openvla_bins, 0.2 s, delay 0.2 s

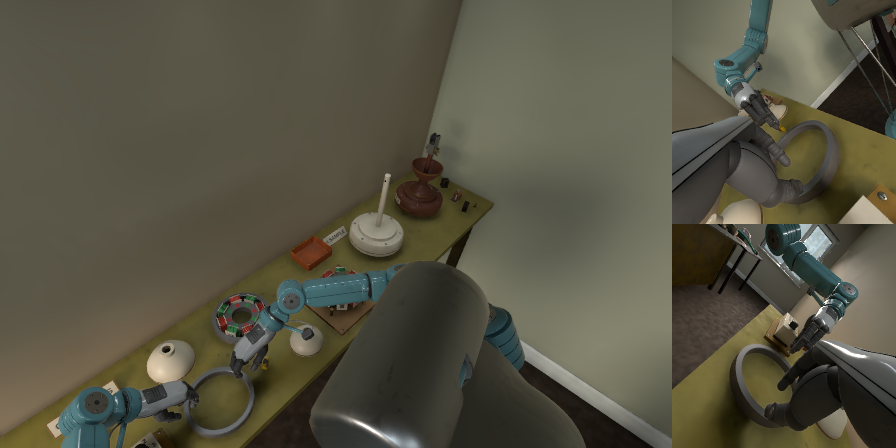R -220 362 942, -23 81 53, -73 21 -65, 12, tips 15 28 125, 15 66 125, 6 44 74. L -341 420 860, 8 66 75, -76 52 -37, 12, tips 15 -28 124, 15 -66 125, 6 -44 75. Base. Camera 1733, 8 -75 -65

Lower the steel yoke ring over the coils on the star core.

127 136 135 128 128 128 33 128 128 128 128 128 128 128 128 128 127 137 135 128 128 128 32 128 128 128 128 128 128 128 128 128 128 128 128
